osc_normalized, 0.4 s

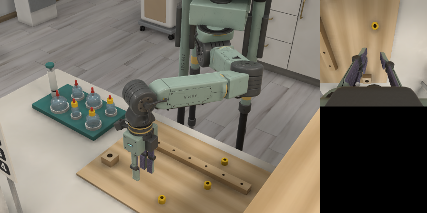R 813 -89 87, 0 0 -100, 94 -34 0, 35. Camera 1576 190 883, -78 -23 -58, -28 96 0

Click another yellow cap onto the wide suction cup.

[0.149, 0.354, -0.133, 0.000, 0.000, 0.000, 0.42]
